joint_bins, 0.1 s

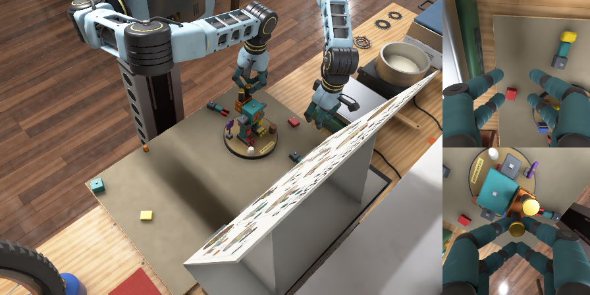R joints 107 6 -101 100 -74 80 58, 360 56 1055, -2 -3 -100, -85 -53 3, 8, tips 18 -11 129, 19 12 130, -19 5 128, -19 -5 128. L joints 94 32 -104 77 -84 79 -44, 553 171 985, 0 0 -100, 3 -100 0, 31, tips 19 24 131, 19 -24 131, -19 -23 131, -19 23 131. Torso joints 765. Base. Camera 853 -526 1796, -42 40 -81, 67 74 2

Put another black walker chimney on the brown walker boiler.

128 128 128 128 128 128 128 0 128 128 128 128 128 128 128 128 128 128 128 128 128 128 128 129 128 128 128 71 128 128 128 128 128 128 128 128 128 128 128 128 128 128 128 128
